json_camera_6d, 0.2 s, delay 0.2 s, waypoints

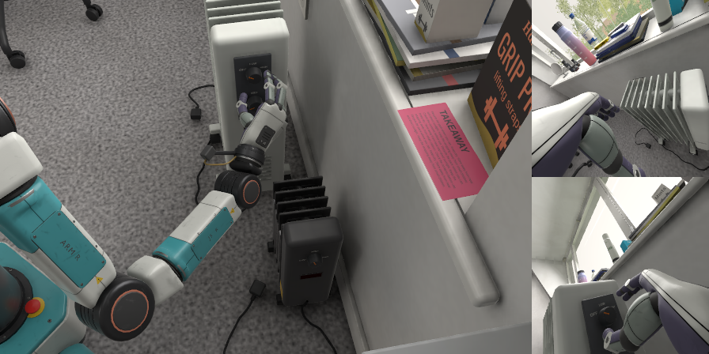R -19 -186 1016, -17 -80 57, 75 -48 -46, 59, tips 15 11 122, 23 84 123, 6 85 123, -9 32 78, -18 32 70. L -243 -436 911, 1 58 81, -57 67 -47, 93, tips 15 10 122, 21 -103 119, 4 -105 123, -13 -106 119, -28 -102 98. Camera 1275, -1 -58 -82
{"right": {"position": [-0.019, -0.186, 1.016], "rotation": [-0.641, -0.351, -0.682, 0.749, -0.481, -0.456], "gripper": 0.059, "thumb": [0.015, 0.011, 0.122], "index": [0.023, 0.084, 0.123], "middle": [0.006, 0.085, 0.123], "ring": [-0.009, 0.032, 0.078], "little": [-0.018, 0.032, 0.070]}, "left": {"position": [-0.243, -0.436, 0.911], "rotation": [0.818, 0.463, -0.340, -0.574, 0.669, -0.471], "gripper": 0.093, "thumb": [0.015, 0.010, 0.122], "index": [0.021, -0.103, 0.119], "middle": [0.004, -0.105, 0.123], "ring": [-0.013, -0.106, 0.119], "little": [-0.028, -0.102, 0.098]}}

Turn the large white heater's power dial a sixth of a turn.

{"right": {"position": [-0.023, -0.204, 1.028], "rotation": [-0.640, -0.353, -0.682, 0.750, -0.481, -0.455], "gripper": 0.043, "thumb": [0.015, 0.020, 0.122], "index": [0.023, 0.077, 0.123], "middle": [0.006, 0.075, 0.123], "ring": [-0.009, 0.032, 0.077], "little": [-0.018, 0.033, 0.071]}, "left": {"position": [-0.244, -0.435, 0.912], "rotation": [0.818, 0.465, -0.339, -0.575, 0.669, -0.471], "gripper": 0.093, "thumb": [0.015, 0.010, 0.122], "index": [0.021, -0.103, 0.119], "middle": [0.004, -0.105, 0.123], "ring": [-0.013, -0.106, 0.119], "little": [-0.028, -0.102, 0.098]}}
